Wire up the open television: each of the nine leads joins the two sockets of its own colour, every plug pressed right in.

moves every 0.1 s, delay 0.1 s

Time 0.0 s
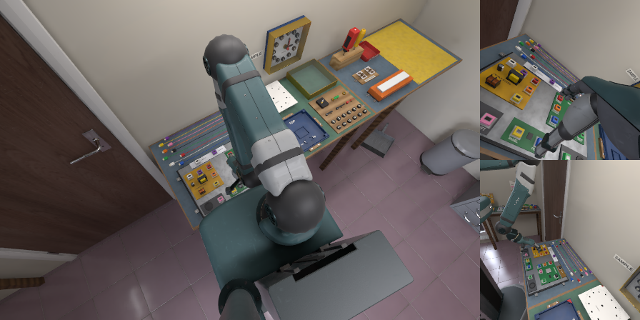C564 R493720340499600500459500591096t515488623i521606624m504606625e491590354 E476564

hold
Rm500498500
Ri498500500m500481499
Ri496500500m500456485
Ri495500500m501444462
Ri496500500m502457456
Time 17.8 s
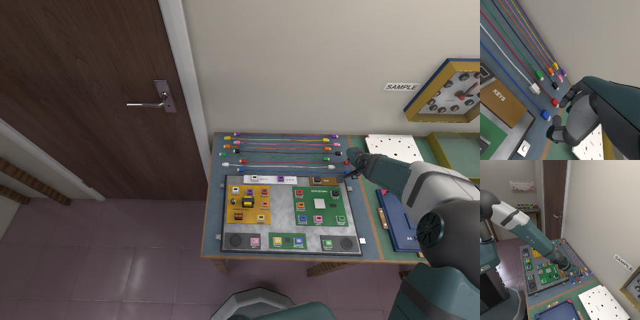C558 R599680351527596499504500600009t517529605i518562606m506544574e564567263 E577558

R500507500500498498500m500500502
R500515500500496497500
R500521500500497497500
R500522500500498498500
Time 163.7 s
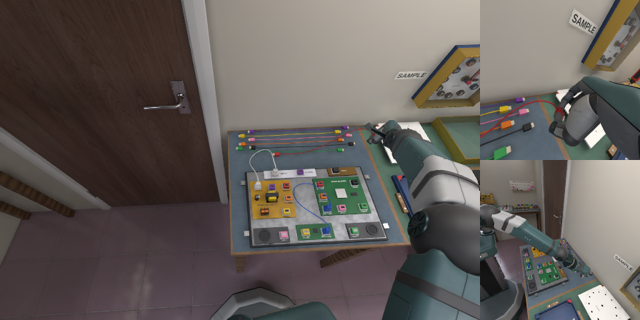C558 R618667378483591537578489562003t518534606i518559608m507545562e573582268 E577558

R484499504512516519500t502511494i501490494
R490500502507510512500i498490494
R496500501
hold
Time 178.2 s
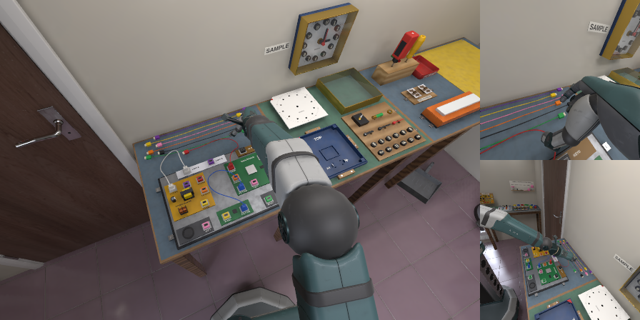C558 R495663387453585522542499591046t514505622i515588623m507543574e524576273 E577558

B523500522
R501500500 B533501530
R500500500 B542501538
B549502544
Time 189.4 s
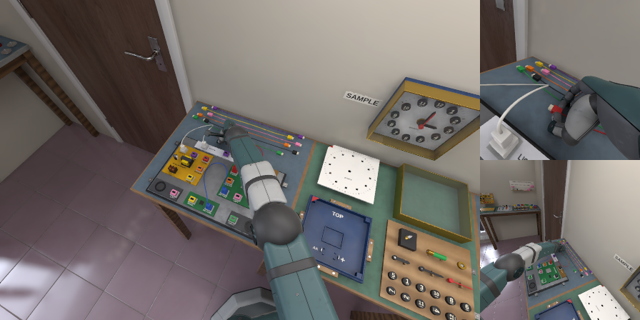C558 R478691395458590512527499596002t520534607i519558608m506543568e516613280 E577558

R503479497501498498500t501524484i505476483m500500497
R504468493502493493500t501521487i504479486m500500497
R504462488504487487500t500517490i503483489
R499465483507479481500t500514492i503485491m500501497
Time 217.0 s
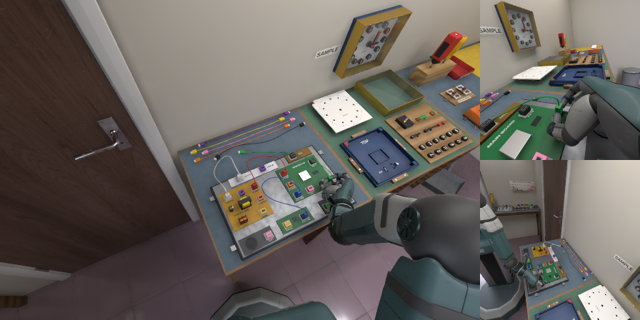C558 R576680343468561573589492545007t519531606i518562608m506545563e560569266 E577558

R500486500t499500500m500499506
R500489501m500498507
R499494501m500499507
Rt499500500m500500506
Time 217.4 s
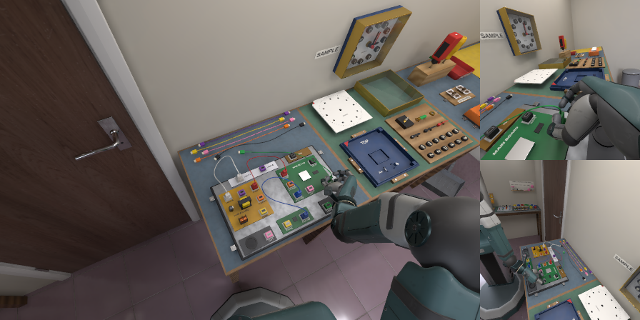C558 R576676343468561573589492545007t519531606i518563608m506543569e560566264 E577558

R500499500
R500499500500500500500t499505500i500495500m500501503
hold
hold
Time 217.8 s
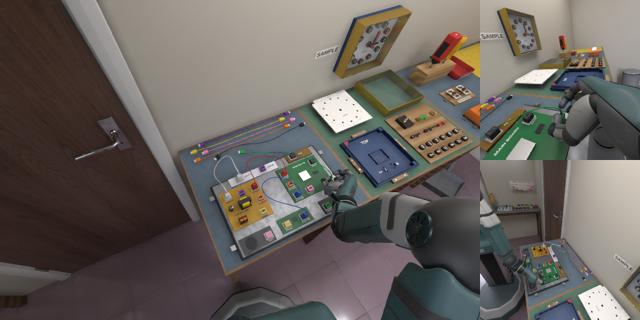C558 R576676343468561573589492545004t518533606i518561608m506543574e559565264 E577558

Ri500495500
R500500500t500501500i500495500
Rt500501500i501495500
Rt500497500
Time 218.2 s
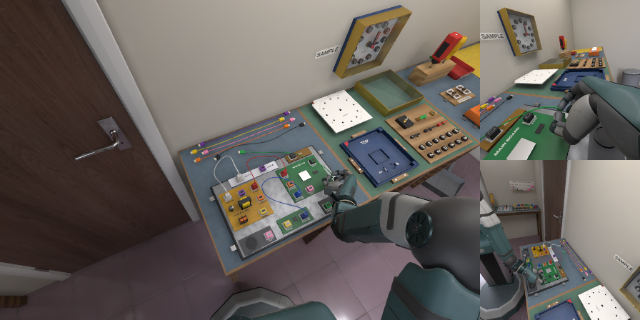C558 R576676343468561573589492545000t517536606i519555608m506544574e559565264 E577558

Rt501503498i501496498m500500499
Rt500503500i500496499m499500500
R500500500i500496499
Rt500503501m500500501
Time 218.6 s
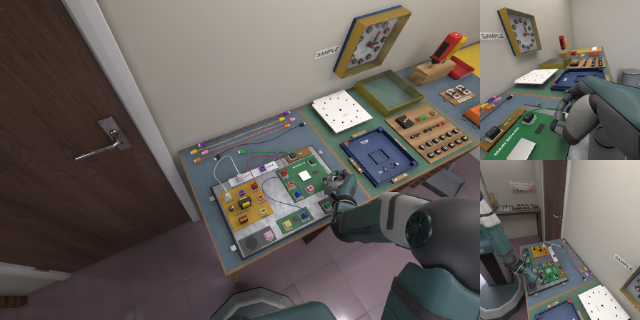C558 R576676343468561573589492545000t518538606i519551607m506544574e559565264 E577558

R500502500t500504500i501496499
R500504500t500502499i500498499
R500506500t501508495i502491495m500500498
R500509500t501514491i503486490m500500497
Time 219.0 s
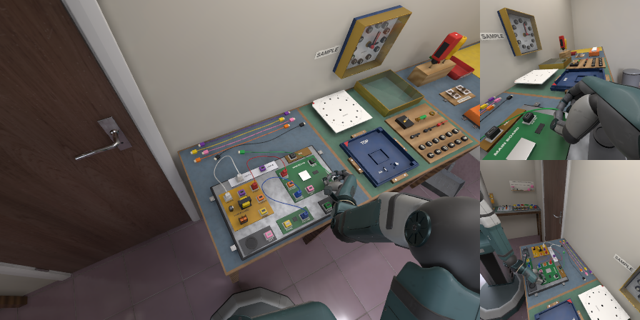C558 R576676343468561573589492545000t518539606i519551608m506543574e560565264 E577558

R500511500t502517489i504484488m500500497
R500513500i503486490m500500497
R500515500m500500497
R499516500t500516491m500500497
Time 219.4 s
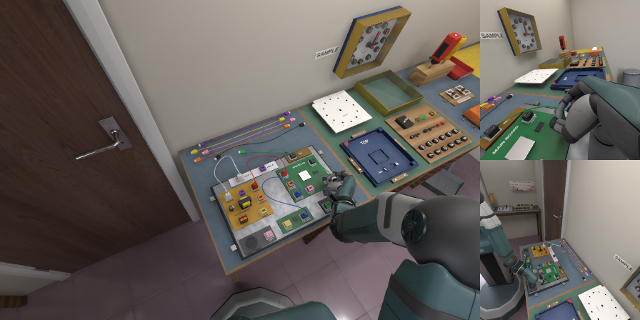C558 R576678344469560573589491545000t521540605i520549605m506543571e560567266 E577558

R500513499m500500497
Rm500500497
Rm500500497
R500513498m500500497
hold
R500511499t498511494i501493495m500500501
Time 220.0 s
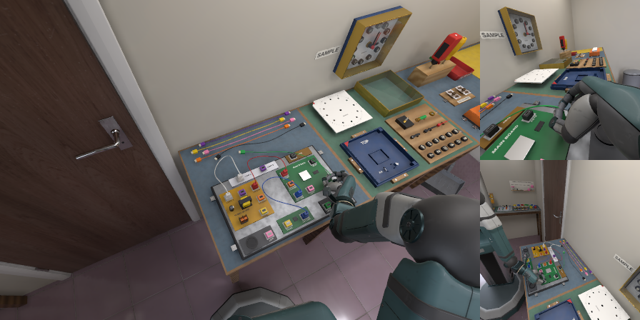C558 R576678344469560573589491545000t521540605i520548605m507544565e561568266 E577558

R500509499t497500499i499505500m500498504
R500506500t497493502i498513503m500500509
R500503500t496491502i498514503m500500506
R500500499t495490503i497514504m500500502
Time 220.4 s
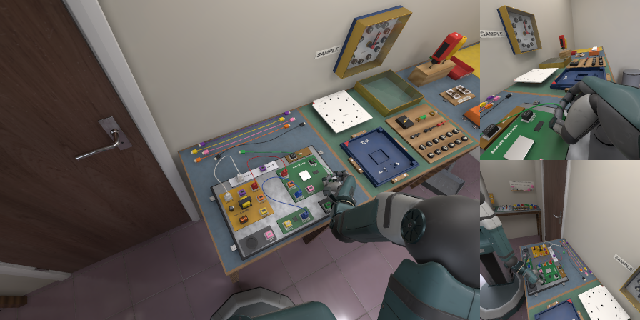C558 R576678344469561573589491545000t521538604i519554605m507542571e560567265 E577558

R499497498t495491503i498511503m500500502
R499492495t495493502i499502500m500501502
R500487492t497493501i500501499
R495482490499499499500t500499500i500499499
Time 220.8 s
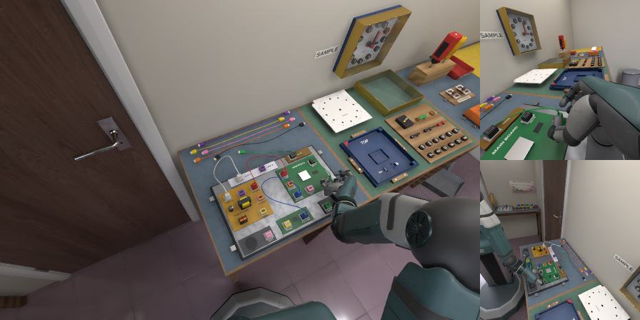C558 R576676342469561573589492545011t516528607i517566608m507543574e560565264 E577558

R485480492498497499500t502501500
R468483499496492498500
R453488507494488497500t501502499
R442493513493485496500
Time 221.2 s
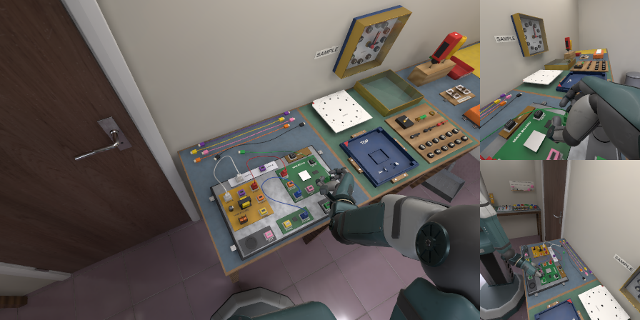C558 R567669340465565567585492552012t517528607i517565608m507544574e555557259 E577558

R436495516492483495500
R433495517493483495500
R432495516493483495500
R431495516493483495500
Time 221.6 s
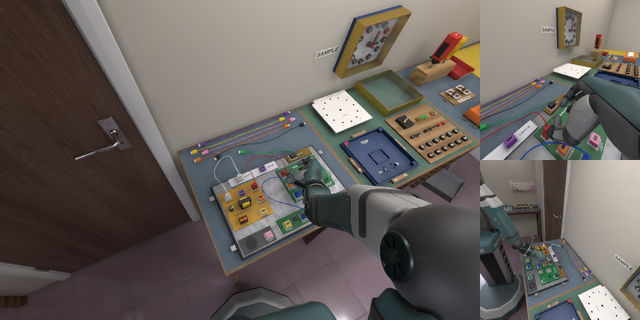C558 R540667346456574550569493572011t517529606i517565608m507544574e544554257 E577558

R431495517494483494500
R431495517494483494500
R430495517494483494500
R430495516494483494500
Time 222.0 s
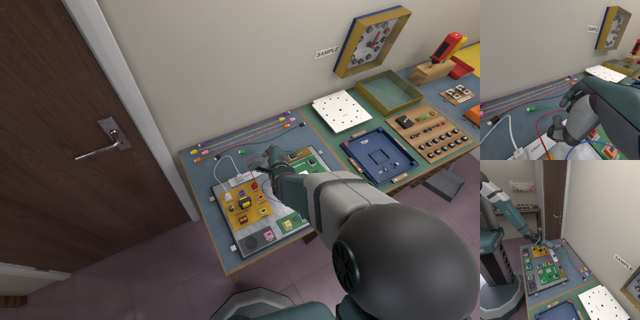C558 R512665352452582531549495587011t517529606i517565608m507544574e532554257 E577558

R431496516495484494500
R436496515496485494500
R443497513496487495500
R457497509497491496500
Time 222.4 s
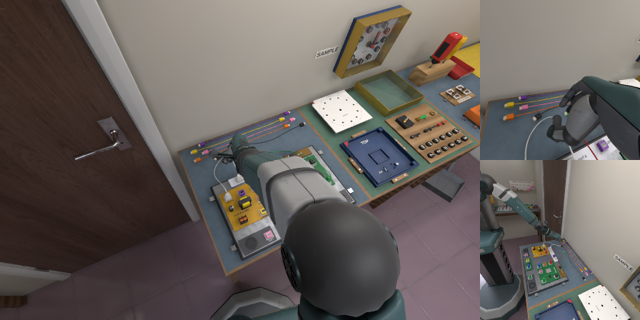C558 R484664358455588514527498596011t517529606i517565608m507544574e522558260 E577558

R472498506499494498500
R486499503500497499500
hold
hold
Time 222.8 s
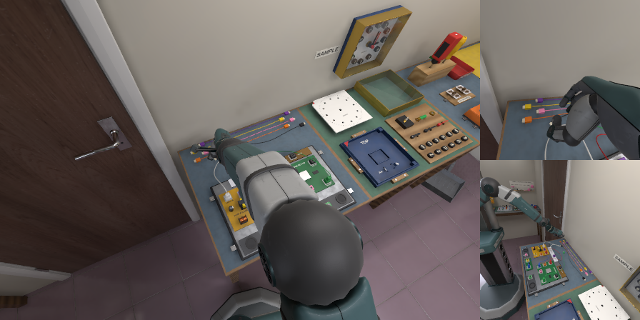C558 R474663360457590509520500598011t517529606i517565608m507544574e516562261 E577558

hold
R501500500 B500500496
B500500484
B500500466
R502499500 B500500449
